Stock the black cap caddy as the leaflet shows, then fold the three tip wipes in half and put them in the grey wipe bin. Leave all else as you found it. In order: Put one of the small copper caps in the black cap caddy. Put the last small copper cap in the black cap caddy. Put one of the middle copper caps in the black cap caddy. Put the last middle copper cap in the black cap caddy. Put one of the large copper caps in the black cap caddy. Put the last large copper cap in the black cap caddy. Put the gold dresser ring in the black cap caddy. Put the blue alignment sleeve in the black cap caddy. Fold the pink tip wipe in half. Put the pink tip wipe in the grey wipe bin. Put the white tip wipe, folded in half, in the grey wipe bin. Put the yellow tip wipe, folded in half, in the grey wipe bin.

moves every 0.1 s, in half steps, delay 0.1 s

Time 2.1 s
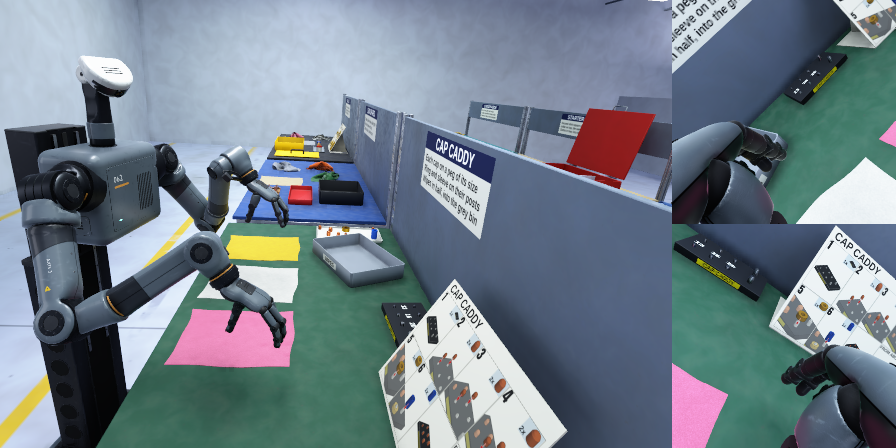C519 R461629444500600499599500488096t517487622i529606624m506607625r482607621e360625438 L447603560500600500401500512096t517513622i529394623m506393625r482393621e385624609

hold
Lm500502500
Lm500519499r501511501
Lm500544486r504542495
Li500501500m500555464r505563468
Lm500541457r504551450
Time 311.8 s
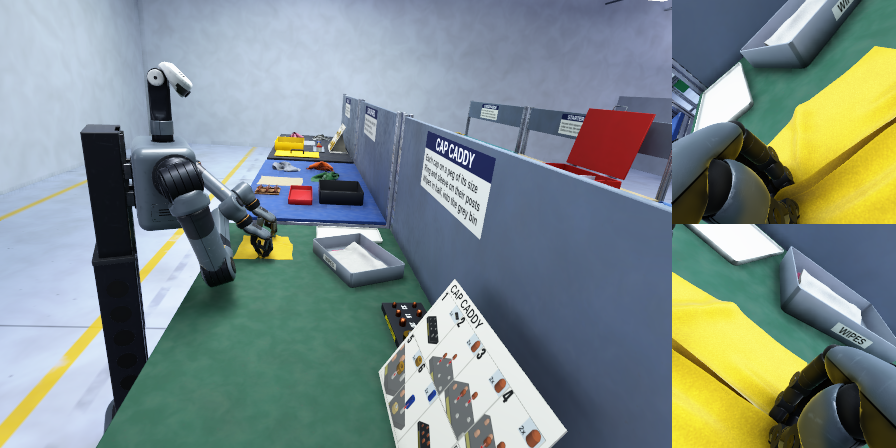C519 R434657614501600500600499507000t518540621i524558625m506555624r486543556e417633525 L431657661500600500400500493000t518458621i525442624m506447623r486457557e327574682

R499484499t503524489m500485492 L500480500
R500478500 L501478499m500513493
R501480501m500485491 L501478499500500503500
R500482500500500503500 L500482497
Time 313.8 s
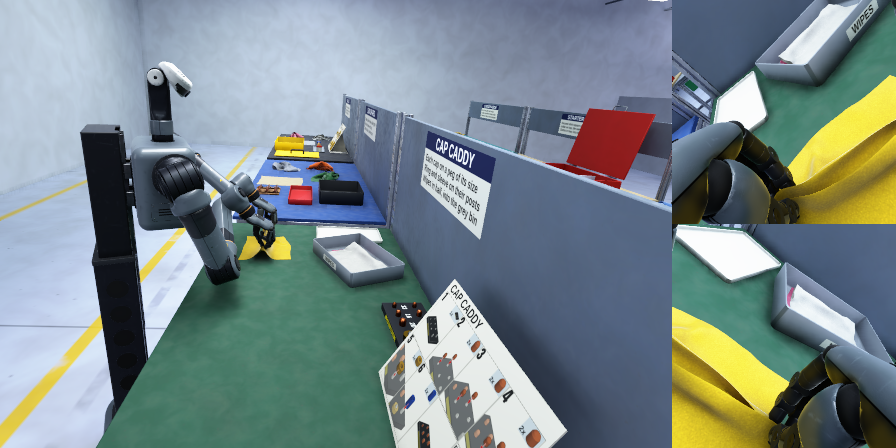C519 R437646613502600500599498511000t518540622i524557625m506554625r486543556e420631526 L432645659502600500401502488000t518459621i524442624m506447623r486457557e326567682

R520474491500492494500 L507474487500490494500e504492501
R520474491501494496500 L506474486500492494500e504494501
R520472491500494497500 L507474487501494499500
R518472490500492497500 L507474487500494500500
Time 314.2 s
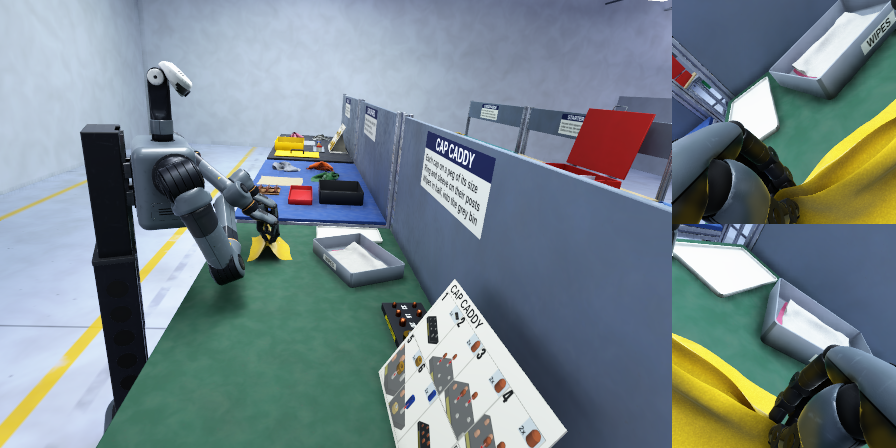C519 R442640611505600501598495517000t518540622i524557625m506554625r486543556e424630525 L434639656506600501402506482000t518459621i524442624m506447623r486457557e326565682

R518472490500492497500 L508472489500494497500
R518474490501494499500 L507472487500494497500
R516474490501494499500 L508474483501496499500e493548496
R511478491 L514478477501498499500e486632477
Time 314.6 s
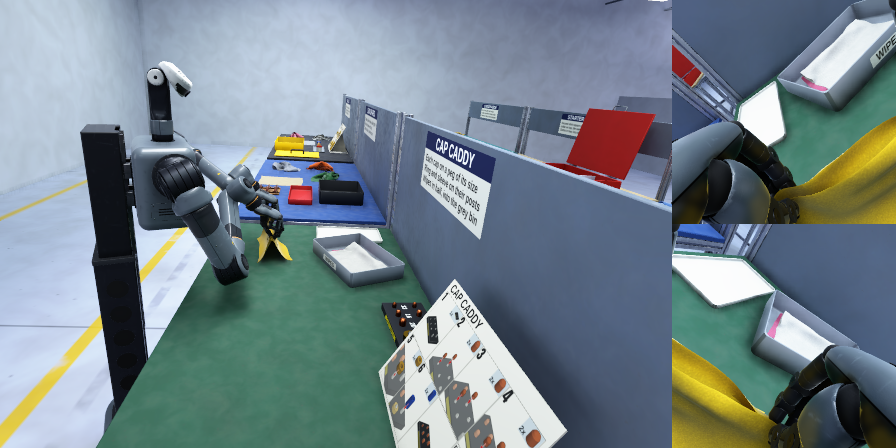C519 R446634609507600502597493522000t518540622i524557625m506554625r486543556e427629523 L436633654507600502403507477000t518459621i524442624m506447623r486457557e327565683

R510484493499496499500 L506484491501496499500e479682445
R510486496499496499500 L499486501501494499500e486670427
R508486494501496499500 L499488499500494500500e504642419
R513480490501496499500 L506482491501494501500e529636408
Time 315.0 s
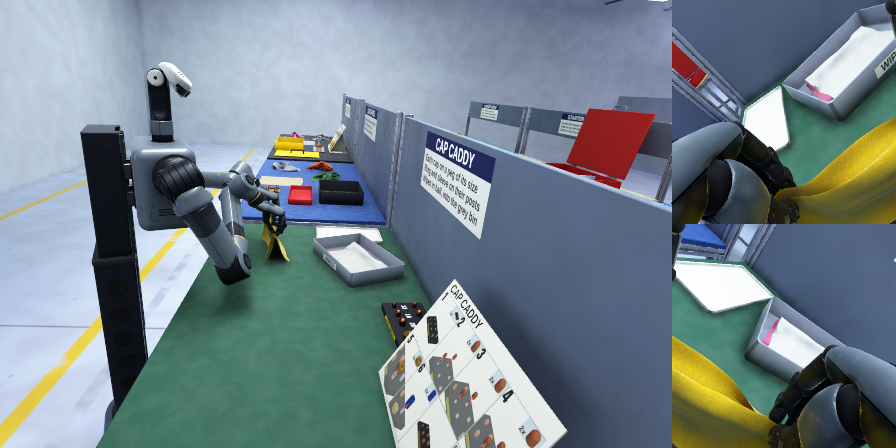C519 R448630608508600502596492525000t518540622i524557625m506554625r486543556e429629523 L437629652508600502404508474000t518459621i524442624m506447623r486457557e324597673

R518476487500494500500 L510478487503494500500e548620401
R521476487499494499500t503524489 L510476484503494500500e552586419
R520474489500494497500 L511476483501494501500e552552448
R520474489500494500500i499483493 L513476484501496501500e551532466
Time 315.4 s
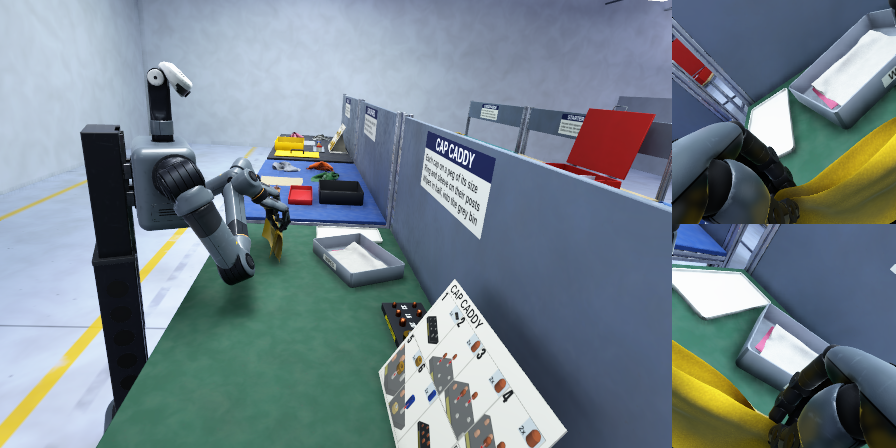C519 R452625605508600502595491529000t518540622i524557625m506554625r486543556e432627521 L438624649508600502405509470000t518459621i524442624m506447623r486457557e332622653

R521476487500494500500 L514476486500496500500e545516486
R521478487500496500500 L516476484500496500500
R521476487500496503500 L516476484500496503500
R521476487499496501500e517490494 L516478484500496503500
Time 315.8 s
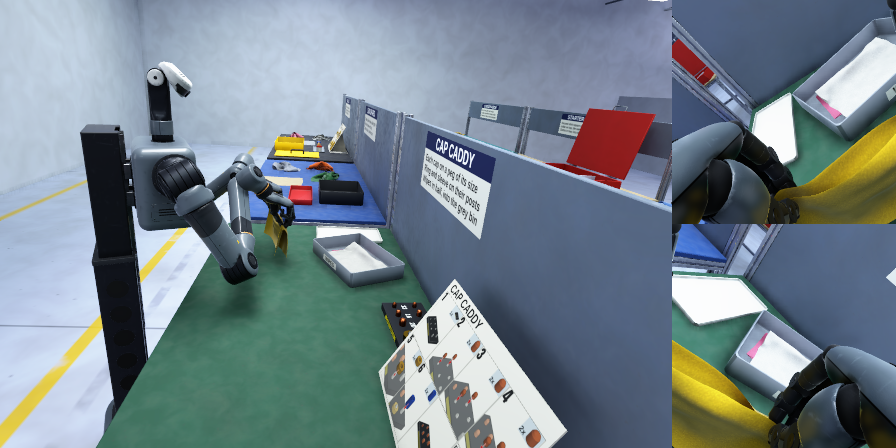C519 R457620602508600502594492533000t518540622i524557625m506554625r486543556e434626520 L441619646508600503406508467000t518459621i524442624m506447623r486457557e342626649

R523478486499496501500 L516478484499496501500
R523478486500496500500 L516478484499496501500
R523478486500496500500 L516480484500496500500
R524480484499496501500 L517480483500496500500
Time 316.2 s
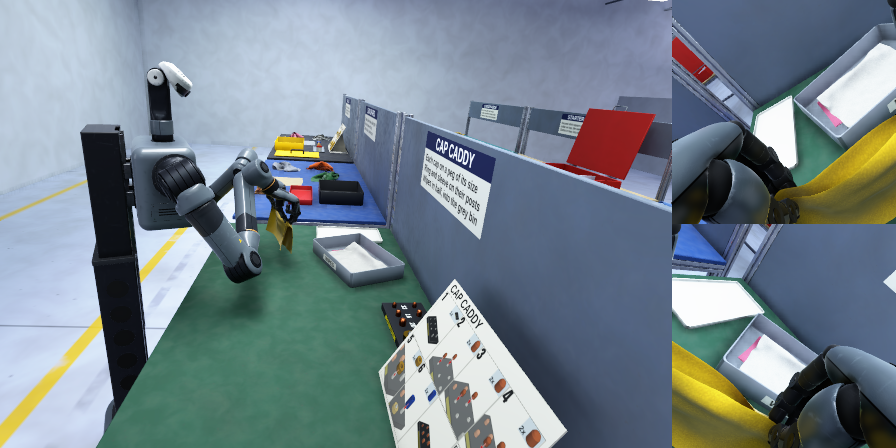C519 R462615599507600502593493536000t518540622i524557625m506554625r486543556e437624519 L445614642506600502407507464000t518459621i524442624m506447623r486457557e351626651

R524480484499496501500 L517480483499496501500
R520482486501496501500 L516484484500496503500
R517484489501496501500 L513486487501496501500
R513488490 L508490491500498500500
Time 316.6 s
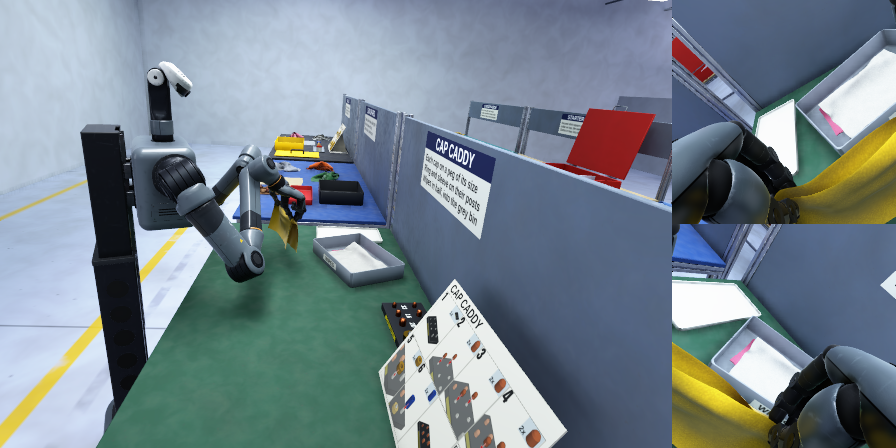C519 R467611596505600502592494539000t518540622i524557625m506554625r486543556e439623517 L448611639505600502408505461000t518459621i524442624m506447623r486457557e360625651

R507494496 L506494494
hold
hold
hold
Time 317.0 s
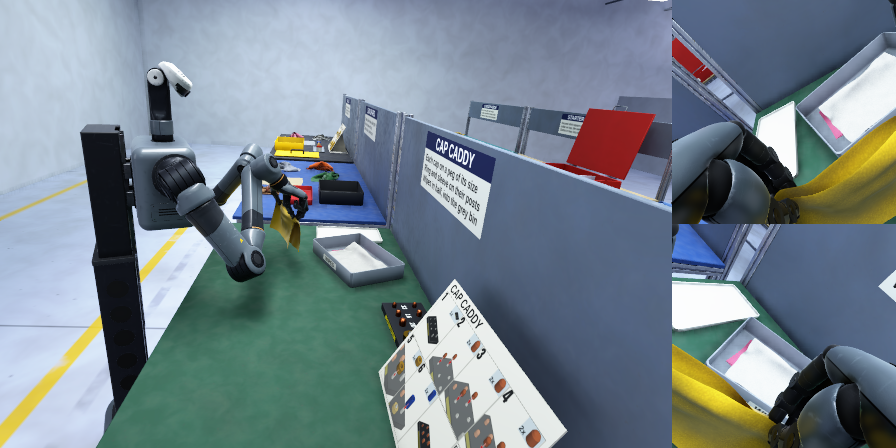C519 R468610595505600502592494540000t518540622i524557625m506554625r486543556e440623517 L449609638505600502408505460000t518459621i524442624m506447623r486457557e363624651

hold
hold
hold
hold
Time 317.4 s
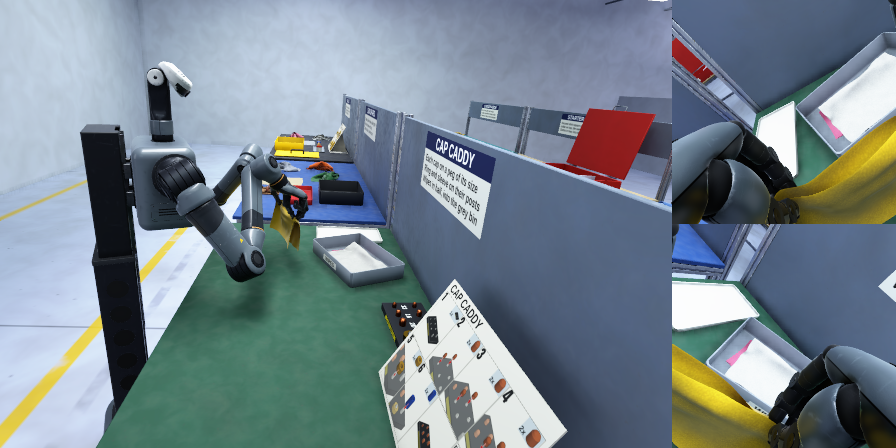C519 R468610595505600502592494540000t518540622i524557625m506554625r486543556e440623517 L449609638505600502408506460000t518459621i524442624m506447623r486457557e363624651

hold
R503500494500498500500 L503500497500498500500
R507500490 L507500493
R513500484 L511500483
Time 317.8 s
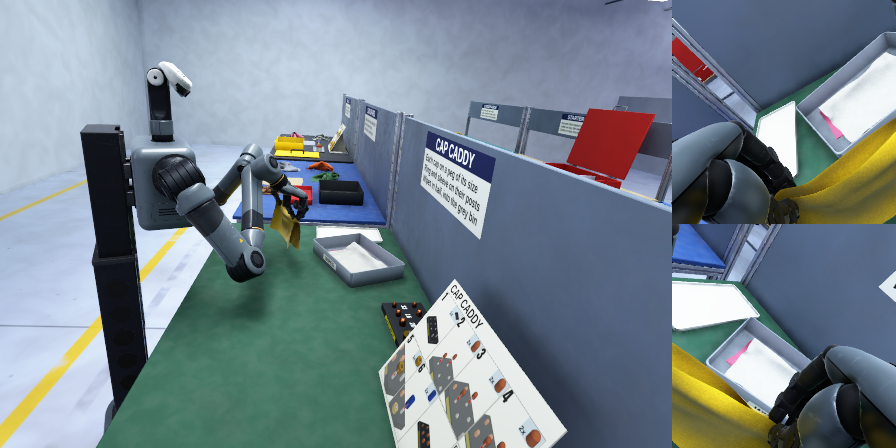C519 R469610595505600502591494540000t518540622i524557625m506554625r486543556e440623517 L450609637505600502409506459000t518459621i524442624m506447623r486457557e363624651

R518500479499500501500 L514500477
R521502473 L520502474499498501500
R523502472500498500500 L524502470
R525502472500498500500 L524504470
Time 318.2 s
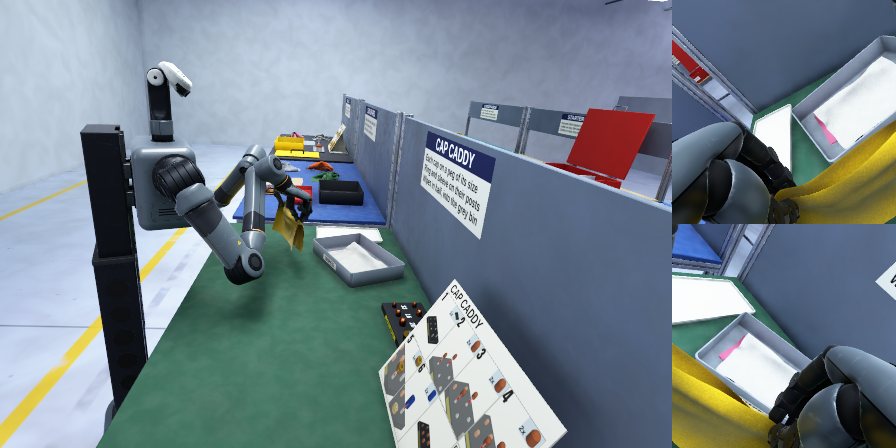C519 R473610590505600502591495541000t518540622i524557625m506554625r486543556e440623513 L454610632504600502409505459000t518459621i524442624m506447623r486457557e368624650

R527504470499498501500 L524504470500498500500
R527506470 L524506470
R528506472500498500500 L525506472500498500500
R528506474500498500500 L525506472
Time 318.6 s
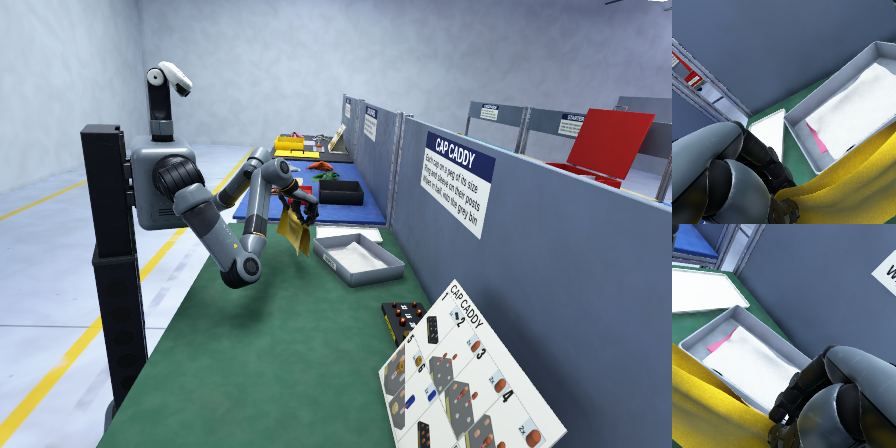C519 R479611583504600501591496542000t518540622i524557625m506554625r486543556e439623507 L459611626504600502410504458000t518459621i524442624m506447623r486457557e374623647

R528506474 L525508472499498501500
R528508474500498500500 L527508473
R530508476 L528508474500498500500
R530510476499500501500 L528510474500498500500
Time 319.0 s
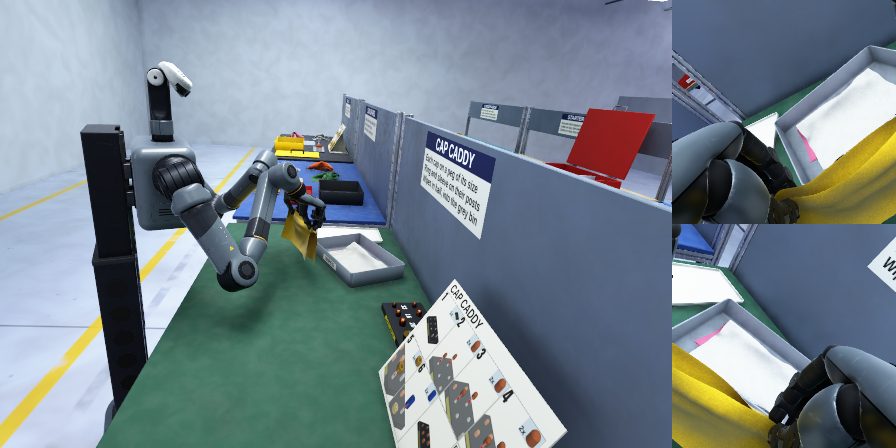C519 R485613578503600501590496544000t518540622i524557625m506554625r486543556e437623502 L465613620503600501410503456000t518459621i524442624m506447623r486457557e380622644

R530512476499498501500 L527512476
R528514477 L525514477
R528516477 L525516477499498501500
R527518479e499496479 L525518477
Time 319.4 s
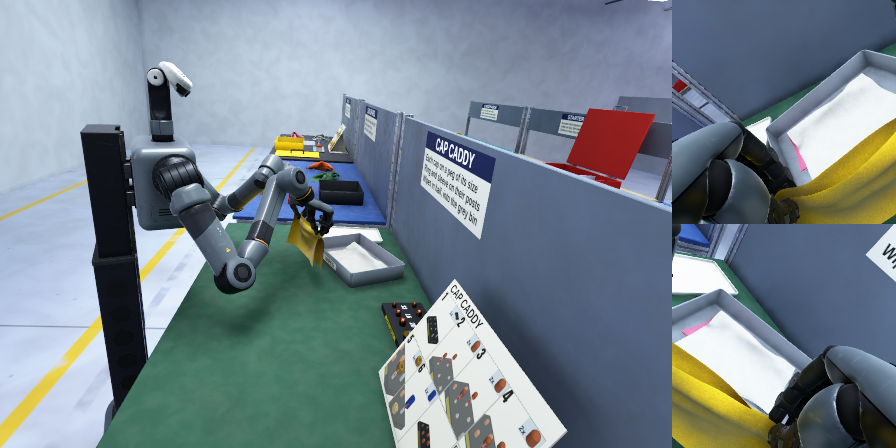C519 R492615573503600501590497545000t518540622i524557625m506554625r486543556e436623499 L471616614503600501410503456000t518459621i524442624m506447623r486457557e384621641

R528518480500500500500 L527518479
R530520484499498501500 L527520484
R531520489 L528522489500498500500e513492496
R530522496 L531522497499498501500e513490501
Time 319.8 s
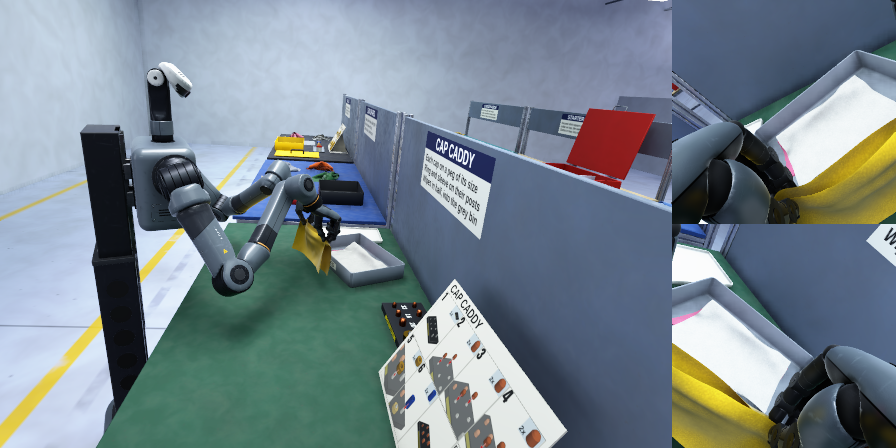C519 R498620569502600500589498545000t518540622i524557625m506554625r486543556e436623495 L477620610502600501411502455000t518459621i524442624m506447623r486457557e388621638

R530522501500500500500 L530522504e513486513
R531522508 L530522510e510482524
R531520514499500501500 L528520514e509484520
R528520517 L527520518499500501500
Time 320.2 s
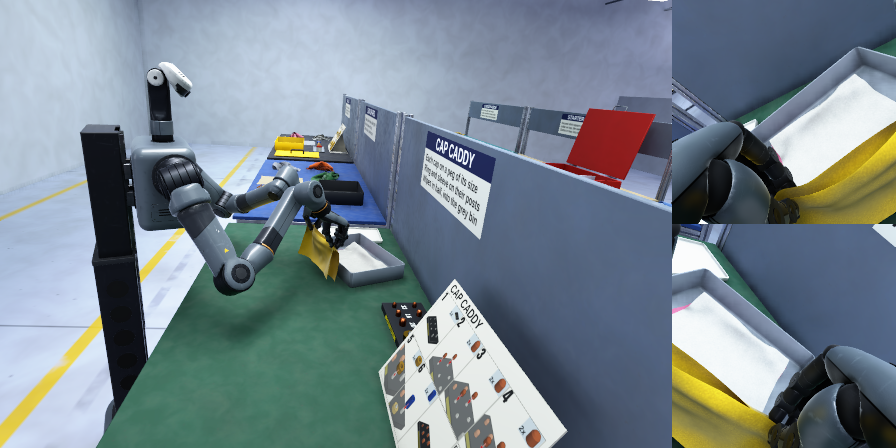C519 R505625569501600500589499545000t518540622i524557625m506554625r486543556e437622495 L484625611501600501411501454000t518459621i524442624m506447623r486457557e391617641

R527520518 L527520518
R528520517 L528518517
R530518515501500501500 L530518515
R530516515t503525488 L530516515
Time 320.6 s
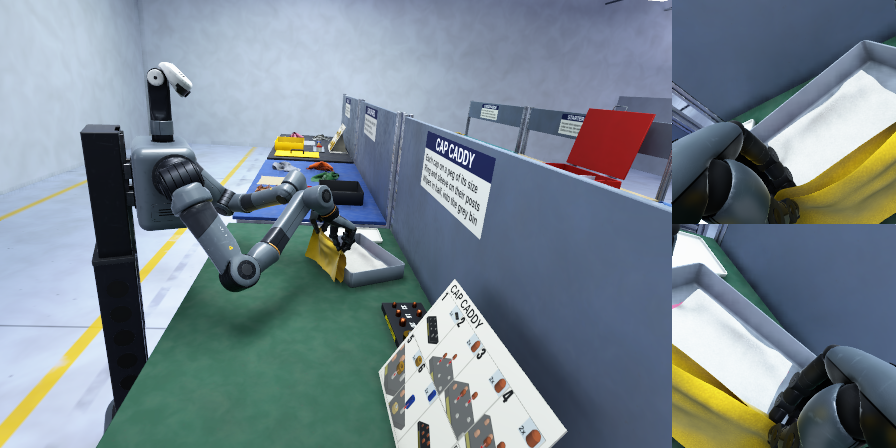C519 R512629573500600499589500546000t518540622i524557625m506554625r486543556e440621498 L491629615500600500411500454000t518459621i524442624m506447623r486457557e393615642

R531516517 L531516517
R531516517 L531516517
R531514517 L530514515
R528512514 L528512514
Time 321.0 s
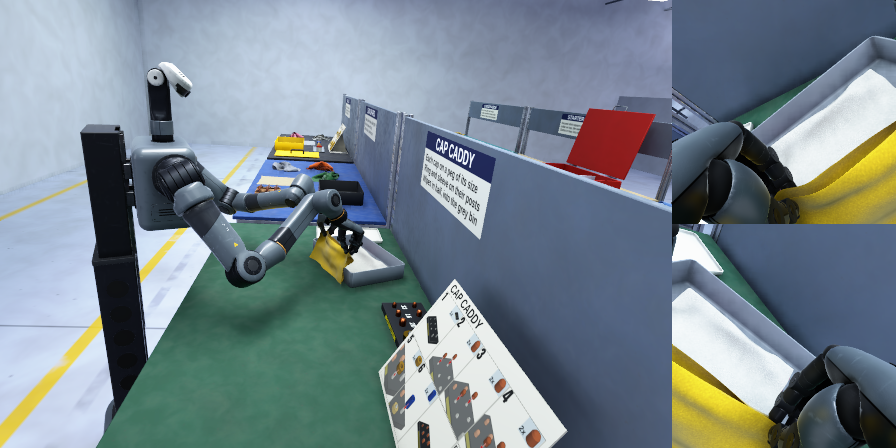C519 R519633577499600500589501545000t518540622i524557625m506554625r486543556e443620502 L498633619500600500411500454000t518459621i524442624m506447623r486457557e395614641

R524510513 L524510513
R517508508 L517506508
R510504504 L509504506
L503502503
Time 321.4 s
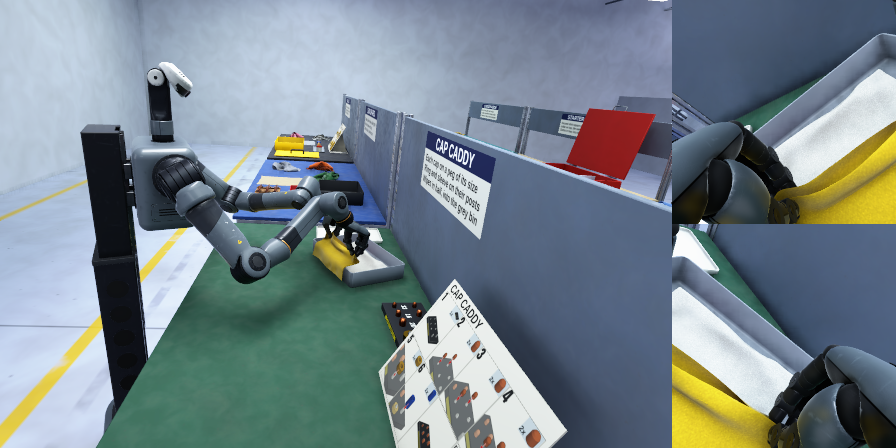C519 R523635580500600500589501546000t518540622i524557625m506554625r486543556e445618505 L502635621500600500411500454000t518459621i524442624m506447623r486457557e398612641

R500500500
hold
hold
hold
